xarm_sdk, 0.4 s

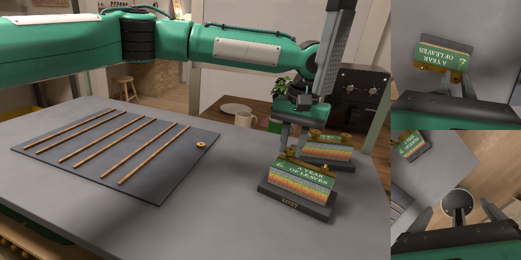R 498 -61 334, 0 0 -100, 0 -100 0, 110. L 729 169 109, 0 0 -100, -43 90 0, 25. Base. Camera 269 -131 387, 48 76 -43, 86 -51 4
right.set_servo_cartesian([497.6, -60.8, 333.9, 180.0, 0.1, 0.0])
right.set_gripper_position(850)
left.set_servo_cartesian([728.6, 169.2, 109.0, -179.9, -0.3, -154.8])
left.set_gripper_position(195)
base.move(0.0, 0.0, 0.0)

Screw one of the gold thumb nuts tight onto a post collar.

right.set_servo_cartesian([497.4, -60.5, 334.2, 179.9, 0.1, 0.0])
left.set_servo_cartesian([729.6, 172.3, 109.0, -180.1, -0.2, -205.3])
left.set_gripper_position(116)
base.move(0.2, 0.0, 0.0)
